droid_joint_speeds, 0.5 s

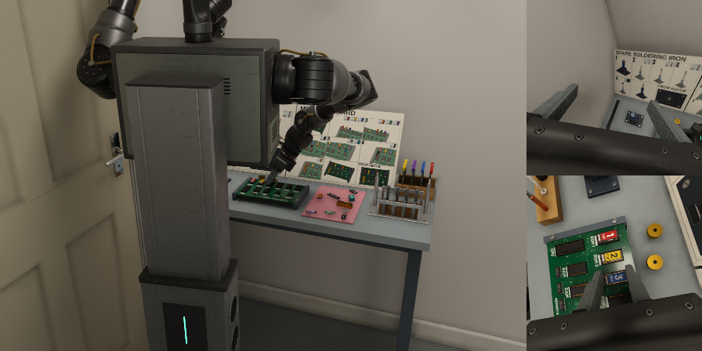R joints 77 21 -118 77 -27 6 -111, 572 -73 50, 9 52 -85, 98 -18 0, 35. L joints 145 -2 -125 121 -73 -4 -167, 553 140 498, 74 31 -60, 5 -91 -41, 110. Torso joints 839. Base. Camera -1029 -364 749, 90 18 -39, 19 -98 -1

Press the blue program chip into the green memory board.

[-0.05, -0.03, -0.01, -0.09, 0.03, 0.03, -0.04, 0.77, -0.01, 0.00, -0.01, -0.02, 0.01, 0.00, -0.02, 0.00, 0.000, 0.000, 0.000, 0.000]
